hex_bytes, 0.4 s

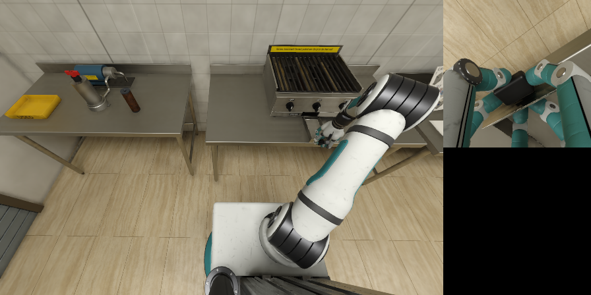R 549 752 526, 0 100 5, 1 -5 100, 26, tips 0 -24 145, 25 -6 146, 8 18 144, -8 18 144, -24 -7 146. Base. Camera 803, 0 84 54, 100 0 0

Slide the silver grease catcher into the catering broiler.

8698EA6A79F27D68CFDA780080080080C7FB81A800800800800800800800800800800800800
